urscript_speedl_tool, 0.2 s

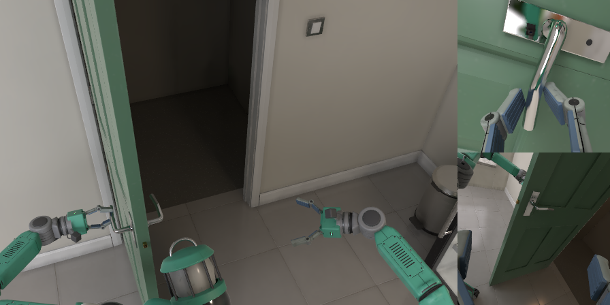R 215 1088 855, -93 28 23, 18 -18 97, 116. L -365 1259 1004, 95 1 32, 15 87 -47, 24. Base. Camera 2281, 2 69 72, 100 -2 0

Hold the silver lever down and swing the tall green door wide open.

speedl(in_tool([0.001, 0.000, 0.002, 0.00, 0.00, 0.00]), a=5) # right
rq_move(0) # right
speedl(in_tool([0.000, 0.000, 0.000, 0.00, 0.00, 0.00]), a=5) # left
rq_move(253) # left
set_base([-0.129, 0.133, -0.14])
